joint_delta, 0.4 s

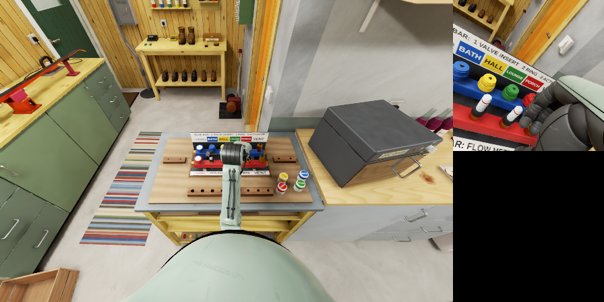R joints -5 13 127 -13 -99 11, 598 16 1045, 8 -3 -100, 97 -23 9, 28, tips 19 33 149, 31 79 150, 8 80 149, -13 48 79. Torso joints 703. Base. Head 7 49. Camera 108 9 1680, 65 8 -75, 12 -99 0

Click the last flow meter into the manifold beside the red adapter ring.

R515371584509537507499t500500500 B500500500 E500500
